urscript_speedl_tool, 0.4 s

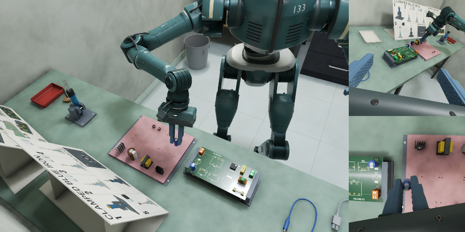R -48 669 496, -11 95 -30, -96 -1 29, 15. L 457 523 464, -95 24 -18, -21 -10 97, 110. Base. Camera 1562, -6 74 67, 100 8 0

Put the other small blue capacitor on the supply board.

speedl(in_tool([0.028, -0.169, 0.040, 0.00, 0.00, 0.00]), a=5) # right
rq_move(255) # right
speedl(in_tool([0.000, 0.000, 0.000, 0.00, 0.00, 0.00]), a=5) # left
rq_move(0) # left
set_base([0.000, 0.000, 0.000])
